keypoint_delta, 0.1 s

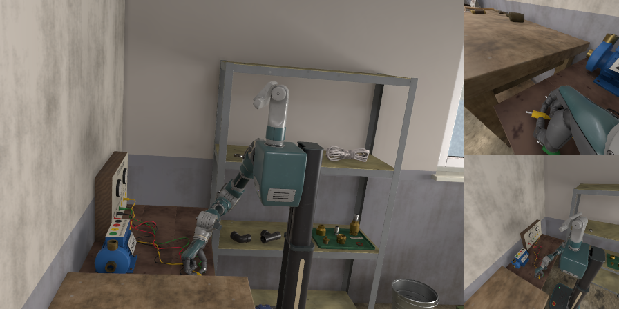R -62 843 1403, 30 89 -35, -80 3 -60, 2, tips 18 34 106, 19 57 108, 7 44 64, -10 41 57, -22 41 52. Base. Camera 851, 2 24 97, 100 -8 0

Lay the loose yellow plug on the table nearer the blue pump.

R501488501497500498504500503t500505498i501495497m500500500r499501499l500500500 B500500500
